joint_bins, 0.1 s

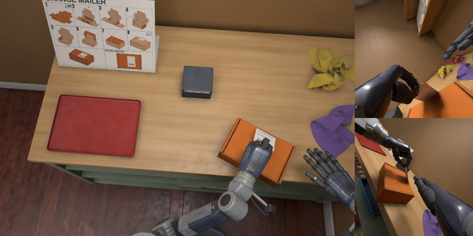R joints 48 38 -26 102 73 -94 -39, 489 -219 981, 25 32 -92, 57 72 40, 30, tips 55 104 74, 27 143 97, 4 154 102, -17 144 98, -40 123 85. L joints -27 17 -15 115 -41 -56 33, 522 -18 1022, 76 -11 -65, -64 9 -76, 0, tips 16 -41 123, 23 -51 125, 7 -52 124, -10 -43 56, -22 -42 50. Torso joints 529. Base. Camera 191 168 1941, 32 12 -94, 37 -93 1

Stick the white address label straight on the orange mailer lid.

124 132 126 114 134 126 114 78 128 128 128 128 128 128 128 128 128 128 128 128 128 128 128 127 122 127 130 121 131 132 0 128 128 128 128 128 128 128 128 128 128 128 128 128 128 128 128 128 128 128
